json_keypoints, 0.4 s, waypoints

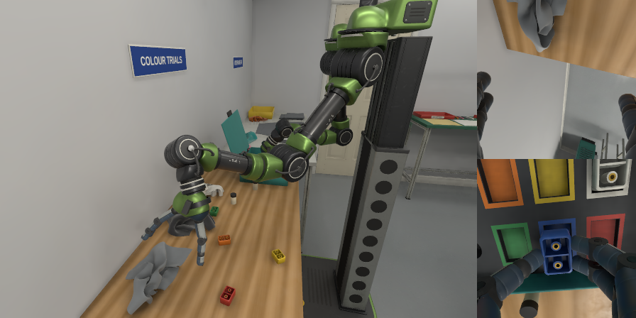R 376 -95 936, 0 0 -100, -100 -1 0, 25, tips 0 -21 145, 12 21 147, -12 21 147. L 531 686 1059, 33 34 -88, -94 6 -33, 126, tips 0 75 145, 12 -74 147, -12 -74 147. Base. Camera 269 1124 1494, 20 -90 -38, -98 -21 0
{"right": {"points": [375.4, -94.3, 1056.3, 397.9, -94.3, 936.3, 353.2, -94.8, 936.3], "thumb": [0.0, -20.7, 144.8], "index": [11.5, 21.2, 146.6], "middle": [-11.5, 21.1, 146.5]}, "left": {"points": [491.2, 644.5, 1164.4, 462.5, 690.3, 1034.7, 599.9, 681.2, 1083.4], "thumb": [0.0, 75.2, 145.4], "index": [11.5, -74.1, 146.5], "middle": [-11.5, -74.1, 146.5]}, "base": [0.0, 0.0, 0.000]}

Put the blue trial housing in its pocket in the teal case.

{"right": {"points": [373.4, -94.1, 1042.8, 388.4, -94.2, 922.8, 358.5, -94.5, 922.8], "thumb": [0.0, -8.3, 140.3], "index": [11.5, 10.3, 142.7], "middle": [-11.5, 10.2, 142.9]}, "left": {"points": [491.3, 644.6, 1164.4, 462.6, 690.3, 1034.7, 600.1, 681.2, 1083.4]}, "base": [0.0, -0.1, 0.000]}
